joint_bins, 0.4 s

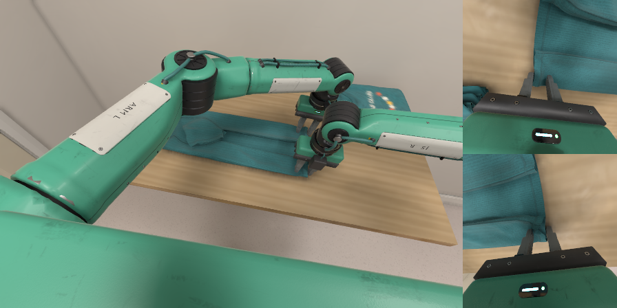R joints 83 45 -101 120 -102 74 -99, 474 -153 15, 2 9 -100, -7 -99 -9, 28. L joints 84 -12 -101 52 90 -83 -119, 630 -159 16, -1 8 -100, 7 99 8, 27. Torso joints 561. Base. Camera 125 9 560, 56 9 -82, 15 -99 0

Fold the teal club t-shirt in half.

132 125 124 127 132 126 129 53 129 131 128 132 128 128 129 50 126 128 128 128
